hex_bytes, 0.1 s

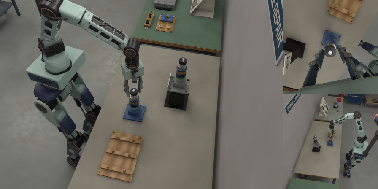R -42 1001 856, 0 100 -1, -92 0 -39, 51. Base. Camera 2061, 0 77 64, 100 0 0

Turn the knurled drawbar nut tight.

7FC7FF80A7E87F4569A15800800800
